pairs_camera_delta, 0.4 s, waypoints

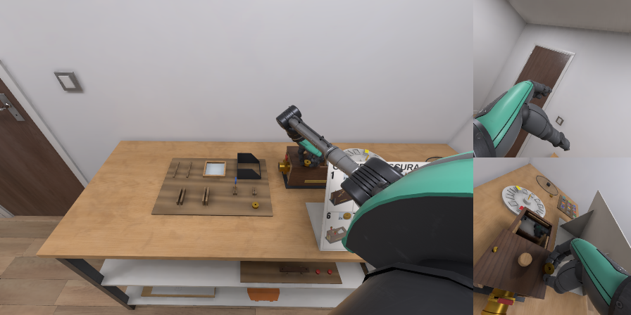R 273 20 769, 0 76 65, 99 11 -13, 17, tips 15 29 124, 23 62 125, 6 59 125, -10 43 56, -22 42 51. L -587 -22 2, 27 -52 81, 84 53 6, 96, tips 15 12 123, 21 -106 124, 4 -106 125, -13 -107 122, -28 -104 102. Base. Head -30 41. Camera 667, 0 -75 -66

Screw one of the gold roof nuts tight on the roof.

R: position x=+1 y=-1 z=+1 rotation rx=+0.1 ry=-23.1 rz=-19.8 grip=+6 thumb thumb_x=+0 thumb_y=-3 thumb_z=+0 index index_x=+0 index_y=+2 index_z=+0 middle middle_x=+0 middle_y=+3 middle_z=+1 ring ring_x=+0 ring_y=+0 ring_z=+0 little little_x=+0 little_y=+0 little_z=+0 | L: position x=+0 y=+0 z=+0 | base forward=+0 left=+0 turn_left=+0.0 | head pan=+0.1 tilt=-0.1
